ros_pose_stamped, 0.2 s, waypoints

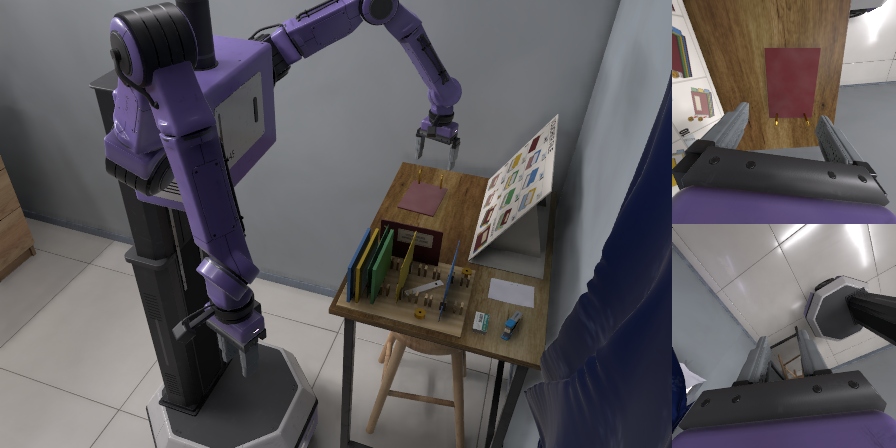R 297 -380 201, 0 0 -100, -94 35 0, 40. L 462 519 138, 0 -1 -100, -96 26 0, 94. Base. Camera 659 -935 992, -26 75 -61, 94 33 1
right_pose: {position: {x: 0.2972, y: -0.3795, z: 0.2011}, orientation: {x: 0.570, y: -0.822, z: -0.001, w: 0.001}}
right_gripper: {position: 0.0400}
left_pose: {position: {x: 0.4619, y: 0.5189, z: 0.1382}, orientation: {x: 0.607, y: -0.795, z: 0.001, w: 0.003}}
left_gripper: {position: 0.0940}
base: {forward: 0.0000, left: 0.0000, turn_left: 0.000}

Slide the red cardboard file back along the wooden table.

right_pose: {position: {x: 0.2973, y: -0.3797, z: 0.2011}, orientation: {x: 0.570, y: -0.822, z: -0.001, w: 0.002}}
left_pose: {position: {x: 0.4531, y: 0.5703, z: 0.1060}, orientation: {x: 0.667, y: -0.745, z: 0.001, w: -0.002}}
